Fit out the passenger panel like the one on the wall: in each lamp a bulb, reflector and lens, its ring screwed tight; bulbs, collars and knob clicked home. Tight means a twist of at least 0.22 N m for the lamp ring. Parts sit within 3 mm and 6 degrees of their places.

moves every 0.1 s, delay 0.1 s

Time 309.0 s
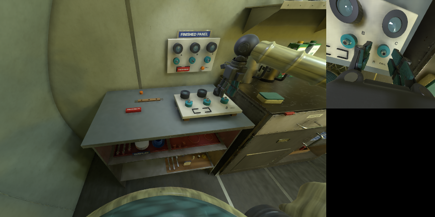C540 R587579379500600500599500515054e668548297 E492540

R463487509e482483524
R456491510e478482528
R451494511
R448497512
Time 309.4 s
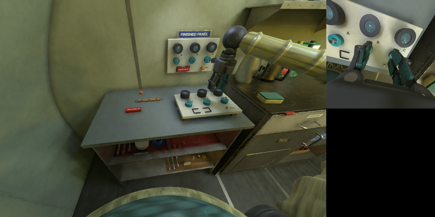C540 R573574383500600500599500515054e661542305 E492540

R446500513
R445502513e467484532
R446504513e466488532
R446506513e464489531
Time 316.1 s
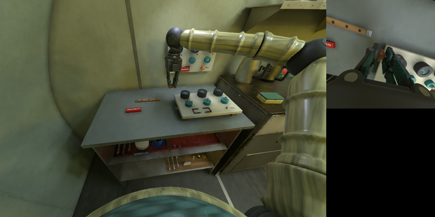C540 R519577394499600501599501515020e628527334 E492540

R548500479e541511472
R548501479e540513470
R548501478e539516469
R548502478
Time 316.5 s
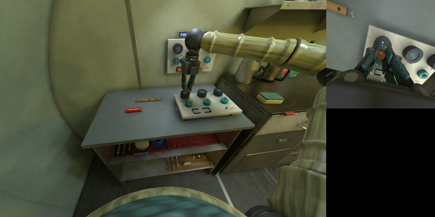C540 R537577386499600500599501515020e641531324 E492540

R548502479
R549503479
R549504479e533524465
R548505479e531527465
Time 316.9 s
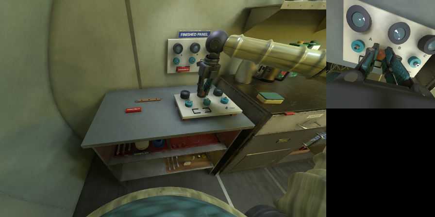C540 R561579375499600500599501515020e661541305 E492540

R547506479e529527463
R546508479
R541510482
R533512486
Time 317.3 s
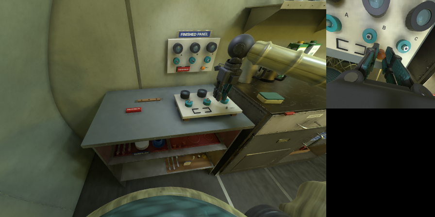C540 R579581368499600500599501515020e670550293 E492540

R521512491
R510510495
R503506498
hold
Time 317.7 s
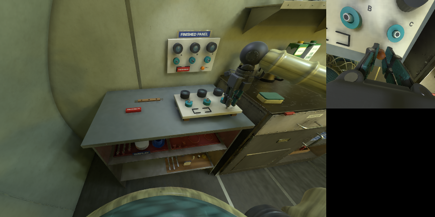C540 R589586363499600500599501515020e675557284 E492540

hold
hold
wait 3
R499504500
R498509500
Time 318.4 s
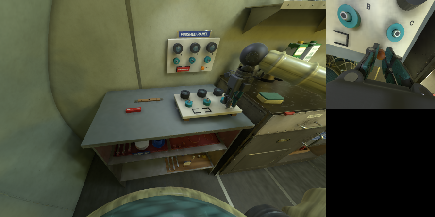C540 R589587363500600500599500515020e676558284 E492540

R499510500
R499507500
hold
hold
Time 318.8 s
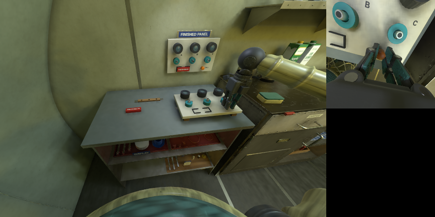C540 R589590363500600500599500515020e676559284 E492540

hold
R500503500
R500507500
R499509500
R499510500
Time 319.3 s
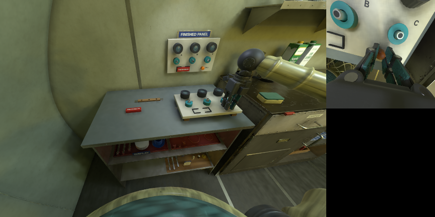C540 R589592363500600500599500515020e676559284 E492540

R499512500
R500516500
hold
hold
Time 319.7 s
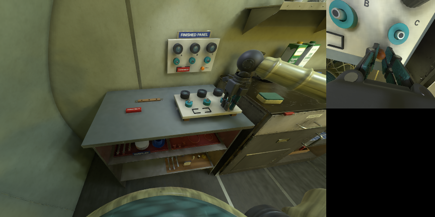C540 R589592364500600501599500515020e676560284 E492540

R499512500
R499507500
R499503500
R499499500
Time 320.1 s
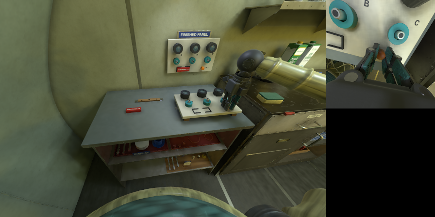C540 R589592363500600500599500515020e676559284 E492540

R499498500
hold
hold
R499498500500500500517
hold
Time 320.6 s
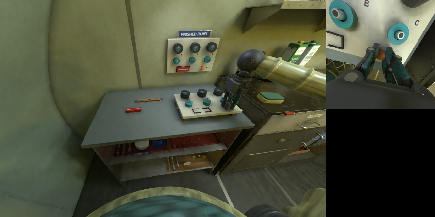C540 R589592363500600500599500515020e676559283 E492540

hold
hold
hold
hold
R500492500
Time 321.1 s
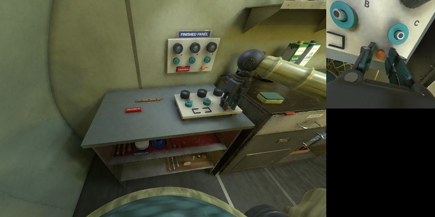C540 R589592363500600500599500515037e676559283 E492540

R499484500
R496478500500502500500
R491477500500504500522
R484479500500507499500e492487514
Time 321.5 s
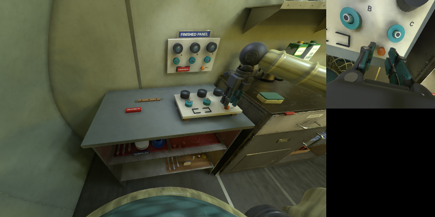C540 R587583363500600500599500512037e675555285 E492540

R475482501499510499500e490485519
R466486502499513500500
R459490502500514500500
R452494502500515500500
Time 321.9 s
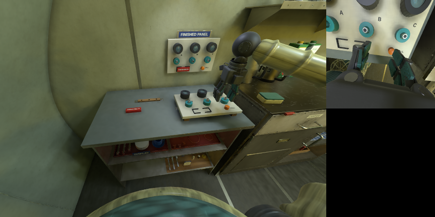C540 R574577364500600500600499494059e668547295 E492540

R447496502500516500500
R445499503500517500500e472474533
R445501503500517501500e470477533
R446503503500518501500e468477531
